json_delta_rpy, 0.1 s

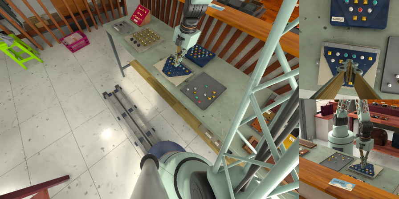R 636 371 910, 0 0 -100, -34 -94 0, 0. Camera 33 243 1457, 38 24 -89, 52 -85 0

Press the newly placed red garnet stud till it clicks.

{"arm": {"position": {"x": -0.1, "y": 0.0, "z": -4.2}}}
